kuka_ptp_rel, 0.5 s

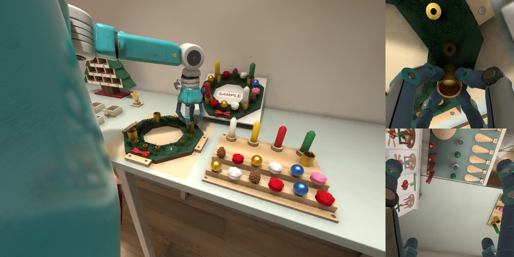R joints 101 56 -73 75 -74 104 133, 521 -255 407, 0 0 -100, 0 100 0, 126, tips 0 -73 123, 72 0 123, 0 72 123, -72 0 123. L joints 21 68 -30 88 -109 81 60, 404 515 35, -1 0 -100, 70 71 0, 22, tips 0 17 122, 18 0 123, 0 -18 123, -17 0 122. Torso joints 555. Base. Head 57 31. Camera 126 75 314, 47 72 -51, 83 -55 0

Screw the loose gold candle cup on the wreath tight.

R: PTP_REL {A1 0.00, A2 0.03, A3 0.01, A4 0.05, A5 0.01, A6 0.00, A7 0.03}
L: PTP_REL {A1 0.04, A2 0.66, A3 -0.66, A4 0.26, A5 0.77, A6 -0.96, A7 -8.68}
L: GRIP(6.9)
